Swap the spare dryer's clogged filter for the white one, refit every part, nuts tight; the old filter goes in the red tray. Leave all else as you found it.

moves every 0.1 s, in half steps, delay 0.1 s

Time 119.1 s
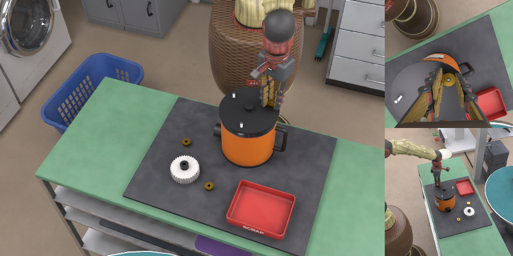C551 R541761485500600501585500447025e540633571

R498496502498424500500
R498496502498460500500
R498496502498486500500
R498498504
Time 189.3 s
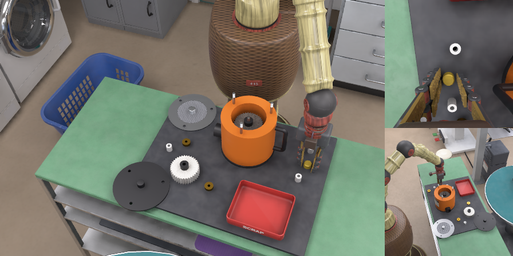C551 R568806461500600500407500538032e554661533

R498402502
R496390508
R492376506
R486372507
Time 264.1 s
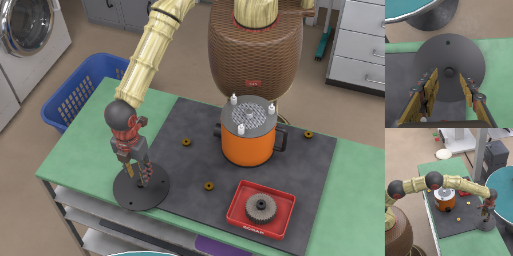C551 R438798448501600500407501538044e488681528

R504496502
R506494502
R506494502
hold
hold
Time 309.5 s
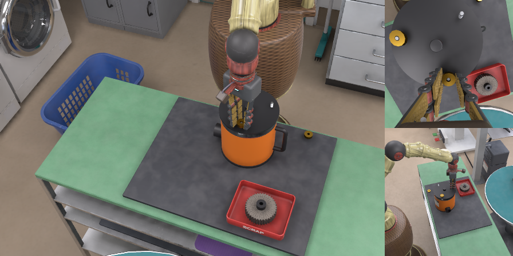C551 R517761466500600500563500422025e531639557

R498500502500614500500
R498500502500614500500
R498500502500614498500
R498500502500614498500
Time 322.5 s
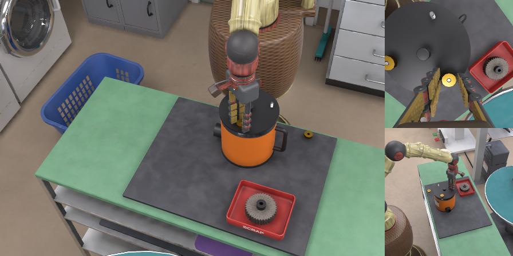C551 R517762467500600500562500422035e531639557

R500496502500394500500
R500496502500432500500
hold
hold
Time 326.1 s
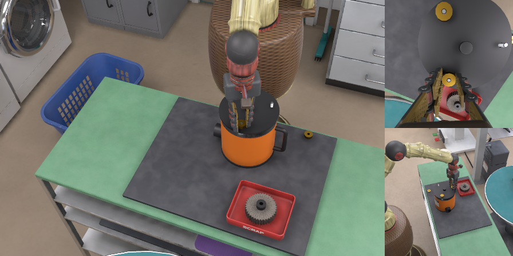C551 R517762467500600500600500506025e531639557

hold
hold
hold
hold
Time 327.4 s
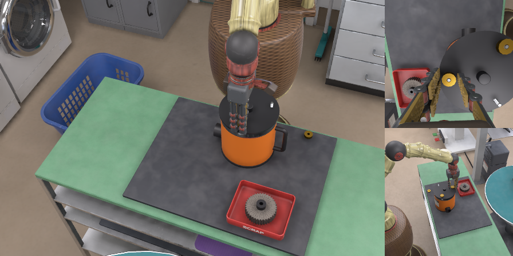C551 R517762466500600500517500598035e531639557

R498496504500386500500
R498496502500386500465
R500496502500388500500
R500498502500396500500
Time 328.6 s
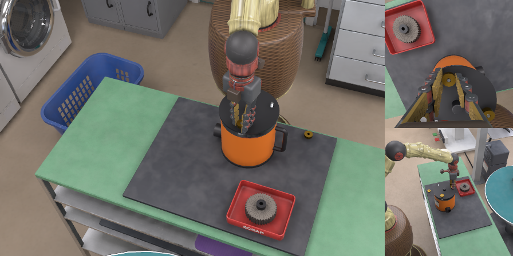C551 R517762467500600500425500566025e531639557

R498496504500592500500
R498496504500594500500
R498494504500594500500
R498494504500594500500
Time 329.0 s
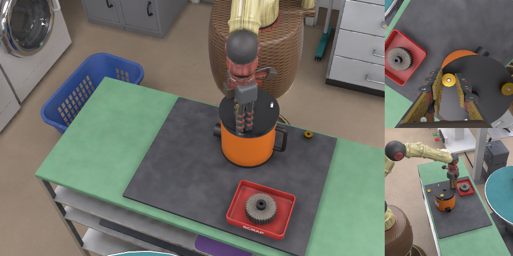C551 R517762467500600500483500599025e531639557

R498494504500594500500
R498494504500592498500
R498494504500582498500
R498494504502572500500
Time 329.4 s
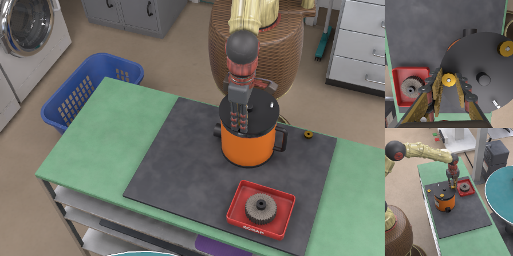C551 R517762467500600499547500588025e531639557

R498494504502558500500
R498494504502546500500
R498494504500526500500
R498494504500510500500
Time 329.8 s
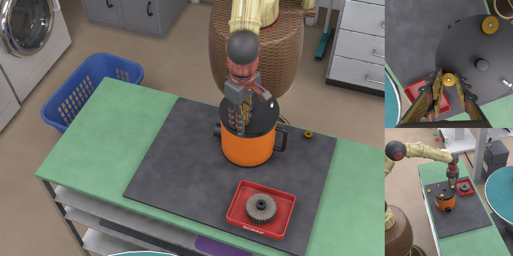C551 R517762466500600500572500569025e531639557

hold
hold
R498496504500500500500
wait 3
R498496504500500500510
hold
hold
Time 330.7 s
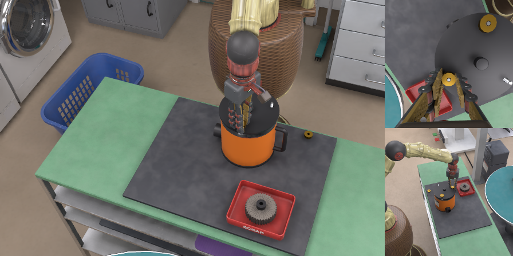C551 R517762466500600500573500569025e531639557

hold
hold
hold
hold
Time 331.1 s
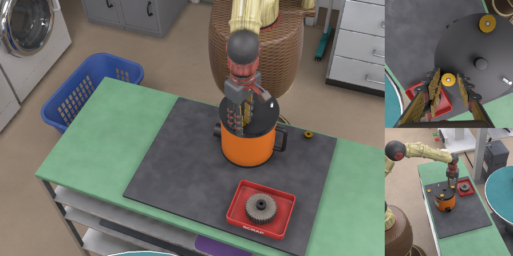C551 R517762467500600500573500568035e531639557

hold
R500490500
R500468502500502500500
R511448511500486500511
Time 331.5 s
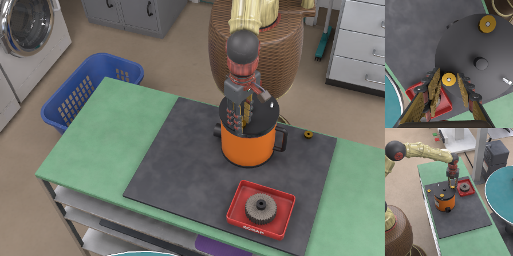C551 R517760466500600500573500568035e532639558

R545438524500446500500
R580448536500412500500
R608468545500394500500
R622490550500388500500
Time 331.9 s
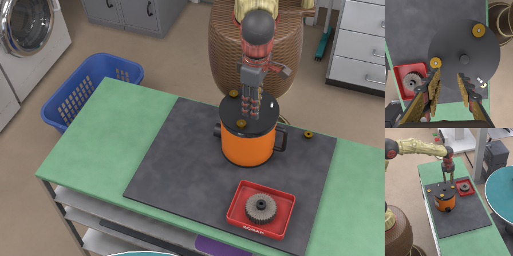C551 R532750473499600499527501596039e537633568

R626498550502386498500
R622506550502386498500
R616522550502386498500
R604550545500386498500
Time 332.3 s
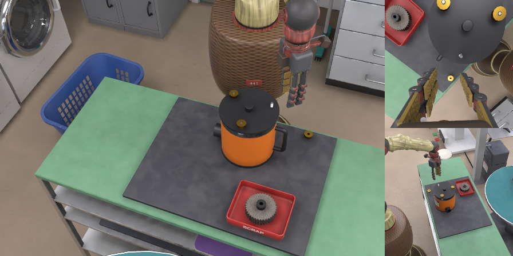C551 R561753484499600500438500578046e545631575

R580584536500386498500
R557612525502386498500
R535626516502386498500
R521628511500390498500
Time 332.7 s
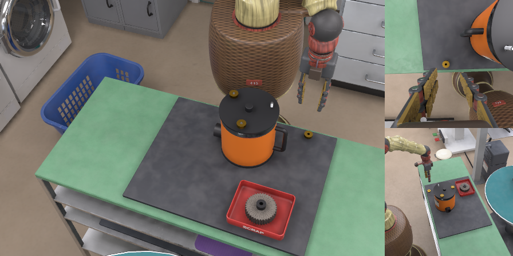C551 R573777489499600500400499506046e551637567

R512618509498400498500
R504596508498416498500
R500570506498440498500
R498544504498462498500
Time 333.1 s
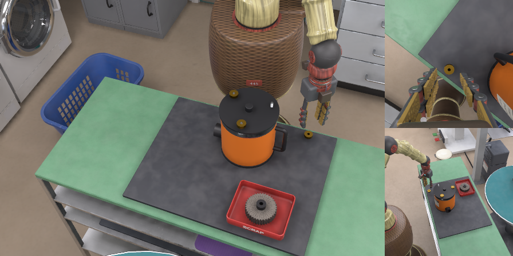C551 R574794490500600500410500456046e555645556

R498518502500482500500
hold
hold
hold
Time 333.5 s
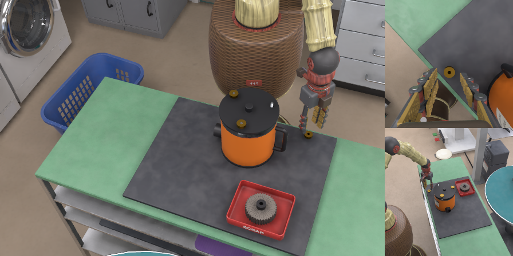C551 R574797490500600500414500449046e555647554

R498522502498500500491
R498544500
R498552500
R498540500
R498522504500500498474
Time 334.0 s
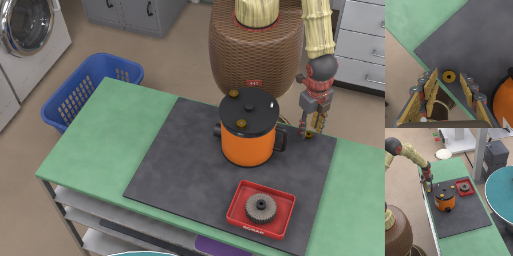C551 R574806489500600500414500449039e557652548

hold
hold
hold
R498496502
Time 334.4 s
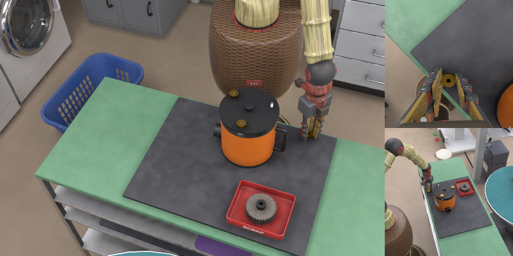C551 R574808490500600500414500449026e557652548

hold
hold
hold
hold
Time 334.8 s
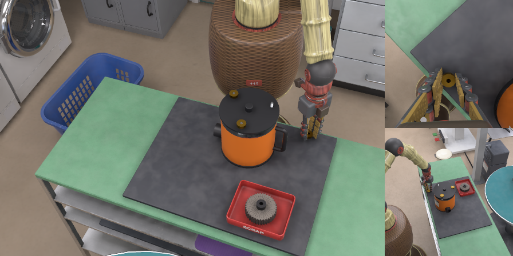C551 R574808490500600500414500449025e557652548

R498468502
R498436502500494500500
R498404502500460500500
R496392504500422502500
R492380502500398500500
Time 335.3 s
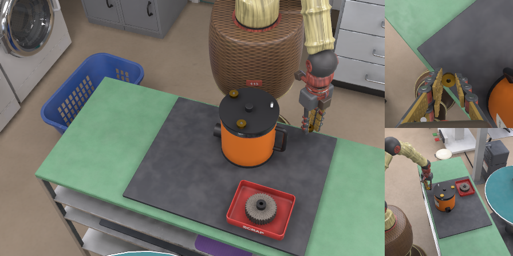C551 R574794490500600500426500433025e554643558

R488378501500390500500
R480376497500388500500
R470376497500388502500
R456382496500388502500
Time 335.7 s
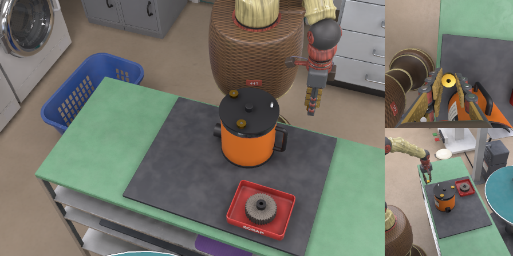C551 R570765489501600499506499400025e549634572

R440394493502390502500
R418426490502394502500
R403456487500398500500
R403490487500406500500
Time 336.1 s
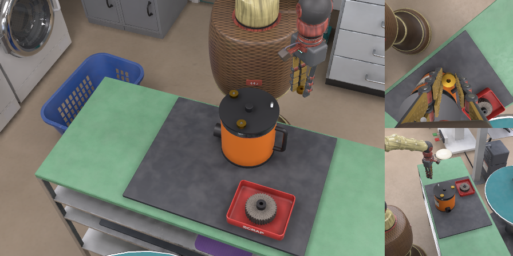C551 R557750487500600500568500426025e543630579

R412514490500416502500
R440530495500434502500
R468530498498454502500
R488520501498474502500
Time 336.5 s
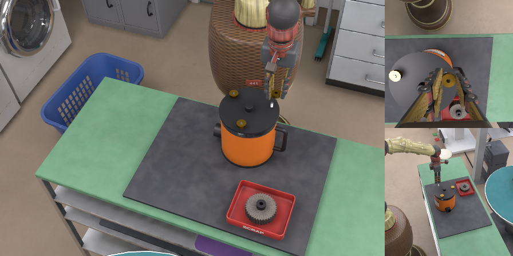C551 R542754485501600501596499473025e540631575

hold
hold
R496498502500500500500
hold
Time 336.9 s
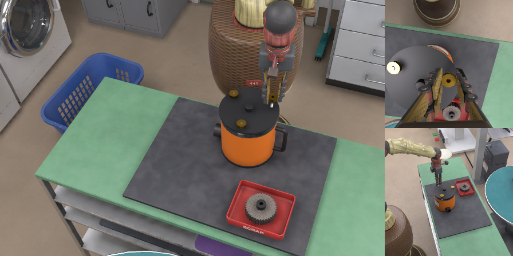C551 R541755485500600500598500480025e540631575

R498502502
R500504504
R500508504
R498508504
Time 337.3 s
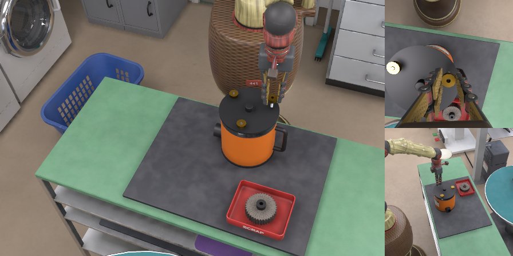C551 R541757485500600500598500480025e540632574

R498510504
R498508502
R498508502
R498508502
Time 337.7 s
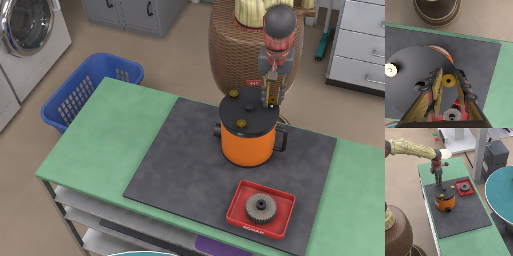C551 R541759485500600500598500480025e540633573

R498508502
R498504502
hold
hold
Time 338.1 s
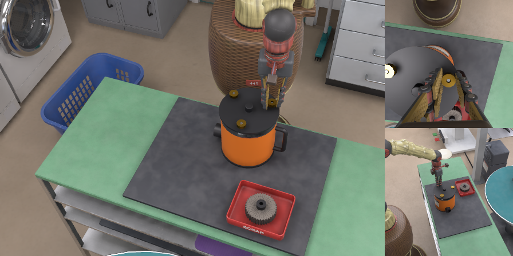C551 R541761485500600500598500480025e540633572

R498498502500546500500
R498498500500592500500
R496498500500612500500
R496498500500612500500
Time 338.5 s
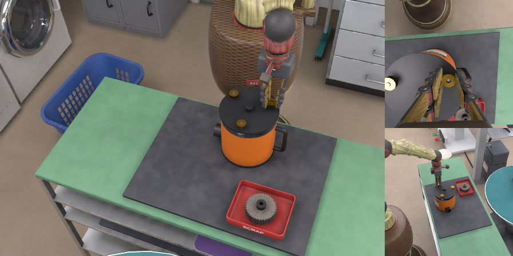C551 R541761485500600500581500442025e540633572

R496498500500612500500
R496498502500612500500
R496498502500614500500
R496498502500614500500
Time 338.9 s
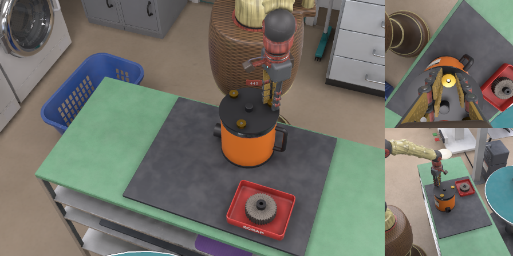C551 R541761485500600500512500401025e540633572

R496498502500612500500
R496496504500612500500
R496496504500612500500
R496496504500614500500
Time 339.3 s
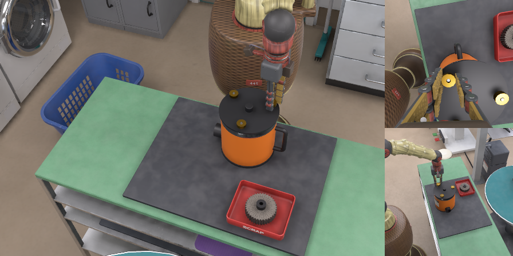C551 R541761484500600500435500424025e540633572

R498496504500614500500
R498496504500612500500
R498496504500612500500
R498496504500614500500
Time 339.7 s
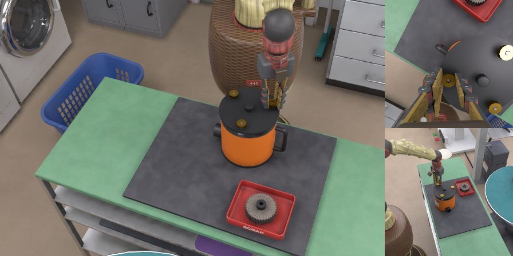C551 R541761484500600500400500496025e540633572

R498496504500614498500
R500496504500612498500
R500496504500612500500
R500496504500614498500
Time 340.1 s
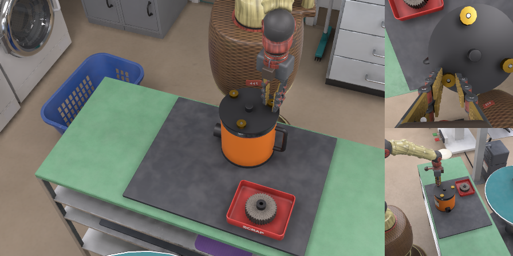C551 R540761485500600500438500578025e540633572

R500496504500614498500
R500496502500612498500
R500496502500612500500
R500496502500614500500
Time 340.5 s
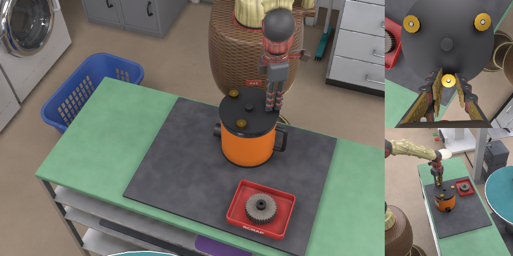C551 R540761485500600500505500600025e540633572

R500496502500614498500
R500496502500612498500
R500496500500612498500
R500496500500606500510
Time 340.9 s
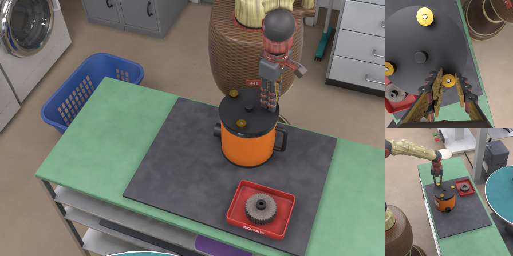C551 R541762485500600500577500564025e540633572

R500496500500576500500
R498496500500540498500
hold
R498496504500504500500
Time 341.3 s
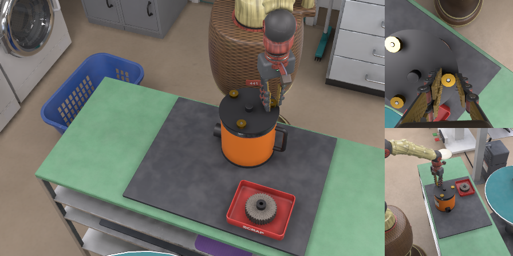C551 R541761484500600500598500522035e540633572

hold
hold
hold
hold
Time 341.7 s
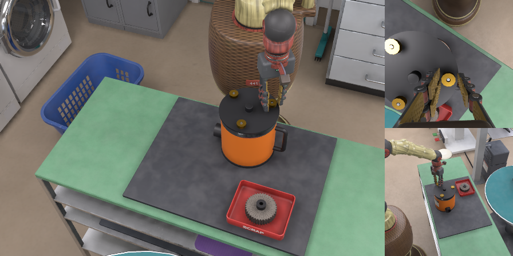C551 R541761485500600500598500521035e540633572

R498498502498454500500
R498498504498406500500
R498496504500386500500
R498496502500386500500
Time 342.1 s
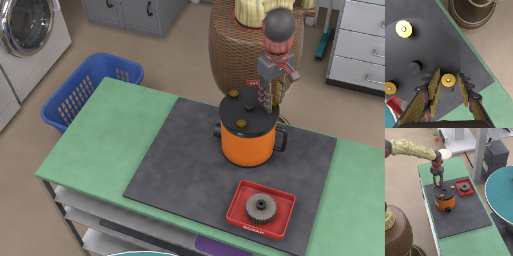C551 R541761485500600500573500568035e540633572

R496496502500386500500
R496498502500386500500
R498498502500388500500
R498496502500388500500
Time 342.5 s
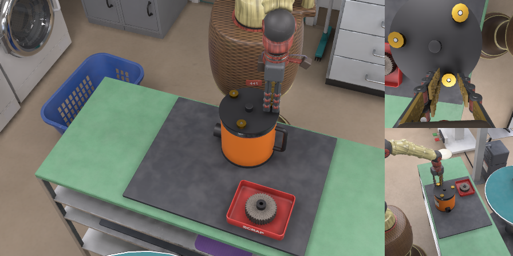C551 R541761485500600500498500600035e540633572

R498496504500386500500
R498496504500386500500
R498498502500386500500
R498498502500386500500
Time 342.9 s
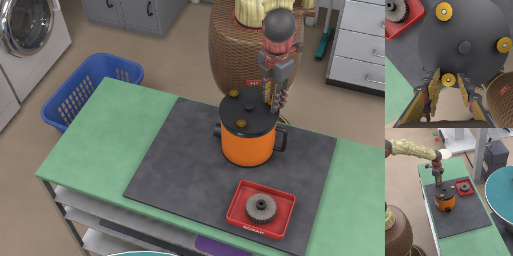C551 R541761485500600500425500566035e540633572

R498498502500386500500
R498496502500386500500
R498496502500386500500
R498496502500386500500
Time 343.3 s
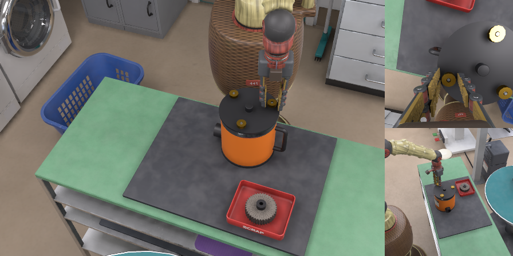C551 R541761485500600500401500488035e540633572

R498498502500386500500
R498498502500388500500
R498496502500388500500
R500496502500386500500
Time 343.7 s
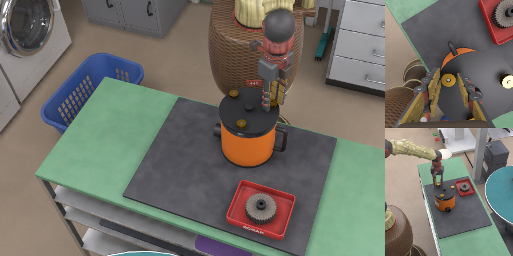C551 R541761484500600500442500419035e540633571

R500496502500386498500
R498498504500386498500
R498498504498386500500
R498498504498386500500
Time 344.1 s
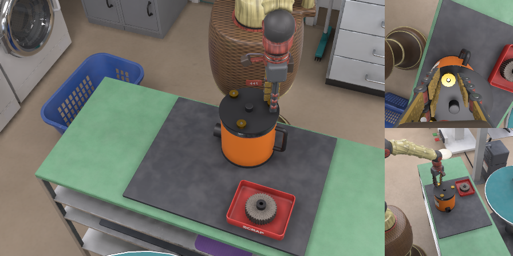C551 R541762485500600500522500402035e540633572

R500496504498386500500
R498496502500386500481
R498496502500386500500
R498496502500394500500
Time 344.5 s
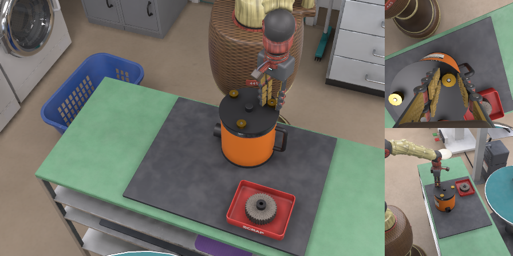C551 R541761485500600500591500460035e540633572

R498496504498434500500
R498496504498476500500
R498498504500496500500
hold
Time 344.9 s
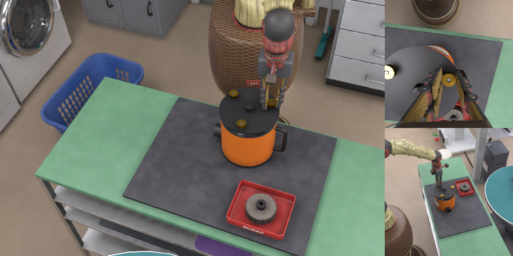C551 R541761485500600500598500479026e540633572

hold
hold
R500496502500550500500
R500498502500598500500
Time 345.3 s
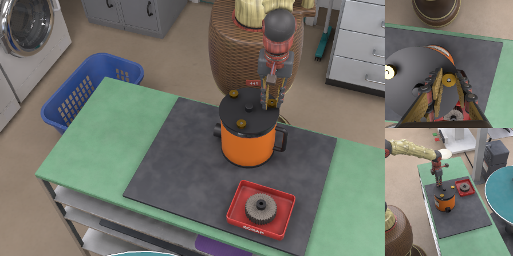C551 R541761485500600500594500466025e540633572

R498498502500620498500
R498498500500622498500
R498498500500622500500
R498498502500620500500
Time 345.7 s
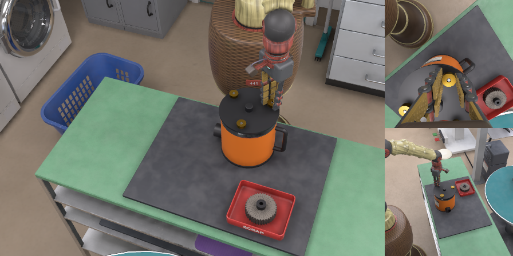C551 R541761485500600500523500403025e540633572

R498498502500620500500
R498498502500622500500
R498498502500622500500
R496496502500622500500
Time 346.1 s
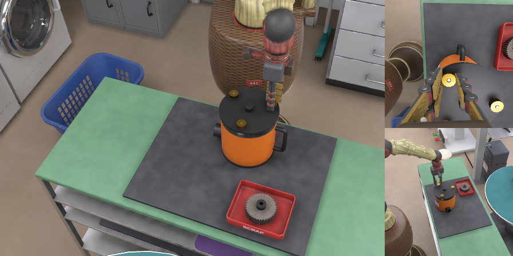C551 R541762485500600500439500421025e540633571

R496496502500620500500
R496496502500620500500
R496496502500622500500
R496498504500622500500
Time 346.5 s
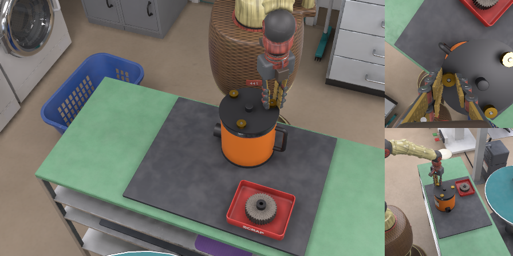C551 R541762485500600500401500487025e540633571

R498498504500622500500
R498498504500622500500
R498498504500620500500
R498498504500620500500
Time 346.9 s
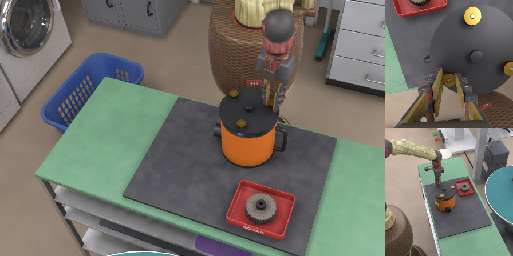C551 R541762485500600500427500568025e540633572

R498498504500622500500
R498498504500622500500
R498498504500622500500
R498498504500620500500
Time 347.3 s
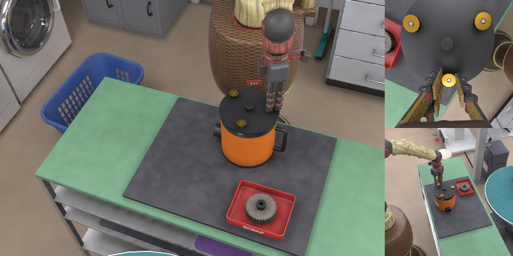C551 R541762485500600500508500600025e540633572

R500498504500620500500
R500498504500622500500
R500498502500622500500
R500496502500614500510
